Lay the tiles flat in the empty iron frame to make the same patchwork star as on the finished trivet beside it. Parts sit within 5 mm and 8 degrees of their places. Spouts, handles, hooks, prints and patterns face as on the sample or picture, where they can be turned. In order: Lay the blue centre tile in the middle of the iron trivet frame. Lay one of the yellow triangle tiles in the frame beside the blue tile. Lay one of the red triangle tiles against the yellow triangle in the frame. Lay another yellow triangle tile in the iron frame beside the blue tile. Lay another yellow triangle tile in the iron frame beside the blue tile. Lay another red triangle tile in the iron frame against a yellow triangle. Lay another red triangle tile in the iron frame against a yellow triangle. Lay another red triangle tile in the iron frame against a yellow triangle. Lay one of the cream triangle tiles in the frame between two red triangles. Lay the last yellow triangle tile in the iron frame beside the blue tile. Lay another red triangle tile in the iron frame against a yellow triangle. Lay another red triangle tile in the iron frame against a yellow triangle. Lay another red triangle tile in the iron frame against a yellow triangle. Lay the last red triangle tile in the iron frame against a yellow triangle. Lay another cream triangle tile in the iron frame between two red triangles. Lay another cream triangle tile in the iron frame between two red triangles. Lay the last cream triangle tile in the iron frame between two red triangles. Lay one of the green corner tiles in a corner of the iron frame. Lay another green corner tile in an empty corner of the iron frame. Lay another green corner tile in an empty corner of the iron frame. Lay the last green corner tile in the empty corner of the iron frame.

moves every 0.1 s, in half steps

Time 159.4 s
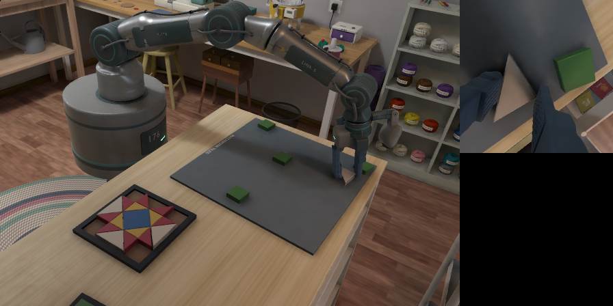C534 R596661470522598502597478505040e499574510

R496490499
R496480499500500500496
R491472499
R479468495500502500500
R449468485500512500500
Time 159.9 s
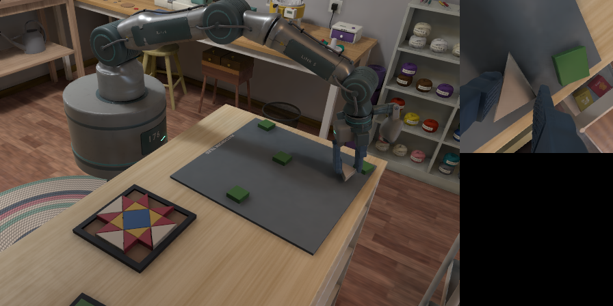C534 R595656469522598501597478505040e497570510

R419474476500526500500
R390480465501542498500
R370488458500554500500
R361496457500560500500
R360500458499562502500
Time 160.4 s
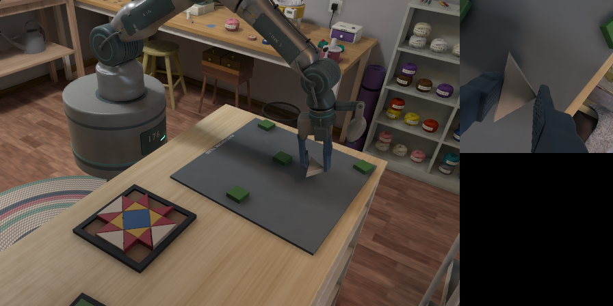C534 R567651460522597493592477467040e480545510

R359502456499564502500
R359502456499564502500
R361502454499562502500
R362502455500562503500
R359502456500564503500
